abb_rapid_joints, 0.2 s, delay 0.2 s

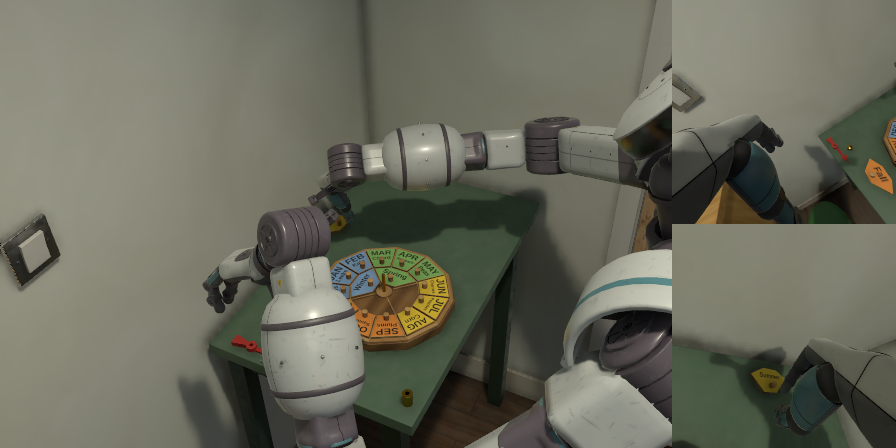R joints 75 40 -63 79 26 -87 64, 840 -374 78, -15 -20 -97, 83 -56 -1, 10, tips 21 37 153, 23 80 155, 9 54 93. L joints 58 27 -19 122 28 -112 32, 674 188 315, 0 0 -100, -100 0 0, 119, tips 21 14 152, 30 -130 154, 6 -130 154. Torso joints 511. Base. Camera 45 870 1205, 43 -66 -62, -86 -50 -8
T_ROB_R: MoveAbsJ [75.2,40.1,-63.1,79.1,25.8,-86.8,64.2], vmax, fine, tool0;
T_ROB_R: g_MoveTo 9.5;
T_ROB_R: Set_thumb [20.8,37.2,152.7];
T_ROB_R: Set_index [23.3,80.0,154.6];
T_ROB_R: Set_middle [8.6,54.3,92.6];
T_ROB_L: MoveAbsJ [57.8,26.8,-19.4,121.7,28.1,-112.0,31.7], vmax, fine, tool0;
T_ROB_L: g_MoveTo 119.0;
T_ROB_L: Set_thumb [21.4,13.5,151.9];
T_ROB_L: Set_index [29.9,-129.6,153.6];
T_ROB_L: Set_middle [5.8,-130.1,154.5];
Set_torso [511.4];
Set_base [0.0,0.0,0.0];

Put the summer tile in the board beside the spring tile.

T_ROB_R: MoveAbsJ [76.6,36.1,-63.9,68.0,24.0,-81.2,59.7], vmax, fine, tool0;
T_ROB_R: g_MoveTo 9.6;
T_ROB_R: Set_thumb [21.0,37.3,152.7];
T_ROB_R: Set_middle [8.6,54.4,92.3];
T_ROB_L: MoveAbsJ [57.7,26.8,-19.3,121.8,28.2,-111.9,31.8], vmax, fine, tool0;
Set_base [0.1,0.0,0.0];
